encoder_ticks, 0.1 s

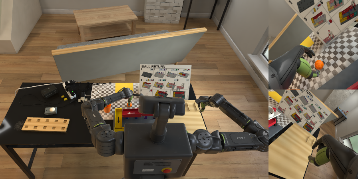R joints 103 93 -103 127 67 -62 40, 401 -377 225, -2 0 -100, 100 -1 -2, 15, tips 15 26 124, 15 68 126, 6 43 74, -10 40 66, -22 39 59. L joints 70 26 -88 79 42 -56 59, 603 88 69, 0 0 -100, -99 14 0, 55, tips 15 -12 124, 23 -82 125, 6 -82 125, -10 -40 66, -21 -39 60. Torso joints 384. Base. Camera -424 151 1247, 70 -6 -71, -4 -100 5
3225,3106,879,3494,2815,1343,2502,15,15,26,124,15,68,126,6,43,74,-10,40,66,-22,39,59,2845,2345,1044,2948,2527,1407,2715,55,15,-12,124,23,-82,125,6,-82,125,-10,-40,66,-21,-39,60,384,0,0,2048

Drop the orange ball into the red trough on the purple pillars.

3224,3105,879,3494,2813,1342,2507,15,15,27,124,15,68,126,6,44,74,-10,40,66,-21,39,59,2844,2346,1044,2949,2524,1409,2717,55,15,-12,125,23,-82,125,6,-82,125,-10,-40,66,-21,-39,60,384,0,0,2048
